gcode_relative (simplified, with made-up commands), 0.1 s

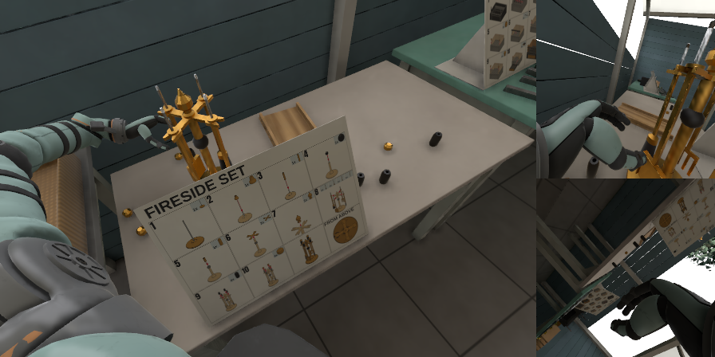R 457 -439 141, 97 -26 -1, 26 96 -5, 16, tips 13 25 105, 20 54 105, 6 53 105. L 420 562 152, 12 -87 -47, -99 -8 -9, 46, tips 13 -10 104, 18 -68 105, 4 -68 105. Base. Head 32 44. Camera 151 44 597, 48 38 -79, 52 -85 -9

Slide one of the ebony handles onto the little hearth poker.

T1 G91 G1 X0.0 Y0.0 Z0.0 A0.0 B0.0 C0.0 S15.7
T2 G91 G1 X3.5 Y3.2 Z-1.5 A4.0 B-0.3 C-0.9 S45.8
